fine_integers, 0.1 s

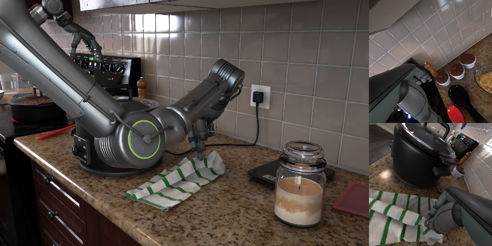R 663 -224 75, -7 -11 -99, 23 97 -12, 0, tips 17 45 149, 20 60 149, 8 54 75, -12 51 67, -26 49 61. L 689 496 306, 0 0 -100, -100 0 0, 114, tips 18 13 147, 25 -124 148, 5 -124 149, -15 -125 145, -33 -123 122. Camera 37 -846 403, 66 71 -26, 73 -68 0
66304,-22449,7472,-3634,-30604,1737,0,1699,4519,14907,2000,6004,14911,765,5355,7471,-1180,5068,6702,-2591,4937,6072,68896,49640,30649,22193,-22204,-17,11420,1788,1258,14701,2509,-12407,14843,479,-12448,14910,-1495,-12527,14466,-3344,-12295,12239

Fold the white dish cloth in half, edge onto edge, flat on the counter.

66490,-20300,6879,-812,-30463,769,38,1954,6687,14116,2280,4283,14228,766,5337,7521,-1189,5019,6716,-2501,4853,6131,68845,49642,30670,22198,-22215,-10,11420,1788,1258,14702,2509,-12407,14843,479,-12448,14911,-1495,-12527,14466,-3344,-12295,12239
